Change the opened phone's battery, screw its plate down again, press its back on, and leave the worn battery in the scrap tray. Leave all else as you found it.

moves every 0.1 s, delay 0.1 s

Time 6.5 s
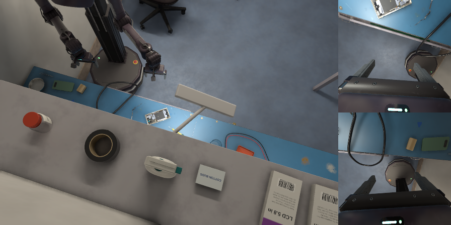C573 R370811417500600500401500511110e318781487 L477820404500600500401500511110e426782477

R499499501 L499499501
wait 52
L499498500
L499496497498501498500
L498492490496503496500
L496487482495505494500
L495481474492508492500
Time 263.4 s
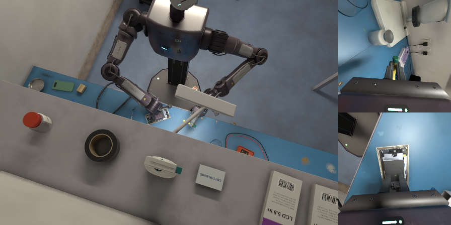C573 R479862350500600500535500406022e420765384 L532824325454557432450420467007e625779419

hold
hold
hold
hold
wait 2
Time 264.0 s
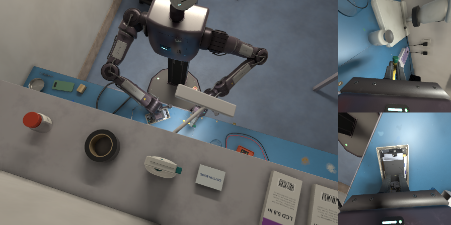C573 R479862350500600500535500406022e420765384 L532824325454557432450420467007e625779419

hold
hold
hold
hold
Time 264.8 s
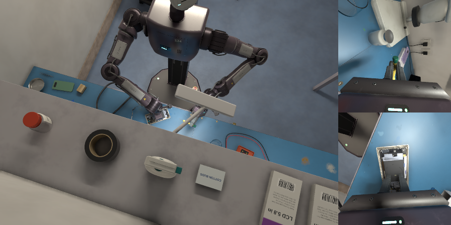C573 R479862350500600500535500406022e420765384 L532824325454557432450420467007e625779419

hold
hold
R499506501 L494500502498505498500
R499504501 L487500504496511496500
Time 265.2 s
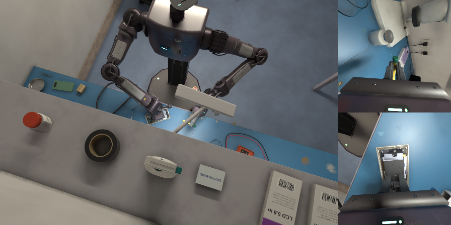C573 R479862350500600500535500406022e420765384 L530824325452557433446421471007e625778418

R499499501 L478499507493518494500
R499492501 L470498511490525493500
R499483501499501499500e495489499 L465498514487530492500
R499477502498502499500e493481498 L464499515484532492500
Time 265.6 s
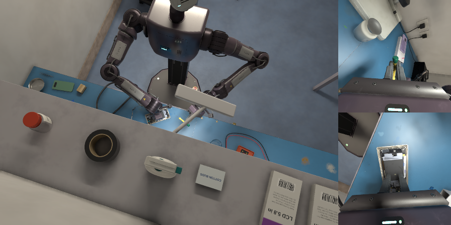C573 R479859350500600500534500406022e419763384 L519824328437554444434425502007e626778411

R498476504496506498500e488480501 L464500516482532494500
R497477504492511495500e478485509 L463500516482531496500
R496481505487518491500e467496521 L463500515480530497500
R495484505484524488500 L463501515479530498500
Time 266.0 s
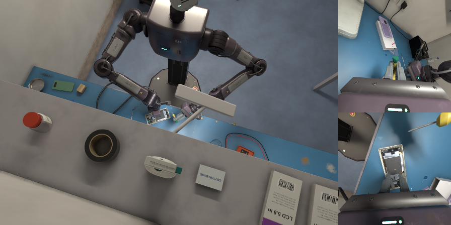C573 R478849351507599487517486403022e409757388 L503824334419546465442438553007e621783402

R494487506483527485500 L463503516478529500500
R494489506482527483500 L464504516477528502500
R495491506483526480500 L466506515475527504500
R495492507484525478500 L467507515475526506500
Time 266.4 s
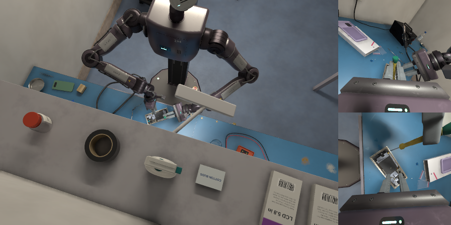C573 R475844353522586453465462414022e392762407 L485827341407534491479467592007e612791394

R495492507486522477500e474518563 L469508514477523507500
R495493507487520477500e483523564 L472508512479520507500
R494494506487519475500e492522559 L478509510483516506500
R493494506486518473500 L484511508487511505500
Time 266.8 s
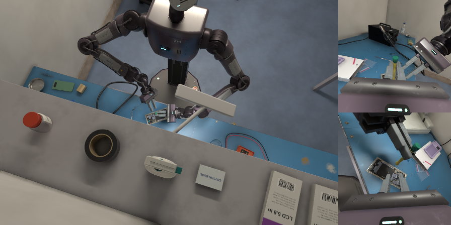C573 R472841356531565431428469438022e383770434 L474830346404525509508495600007e601796385

R493494507486517471500 L491510505492506503500
R494495506486515470500 L498507502497503501500
R497497502488511474500 L501503501
R501501498491507481500
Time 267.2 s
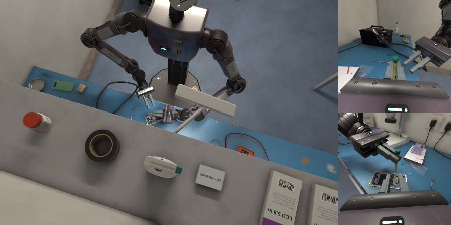C573 R470839358536538415409494459022e384776445 L472833347404524512513500599007e598797383

R504505491495504488500
R507509486498502495500
R507508487
R505506491
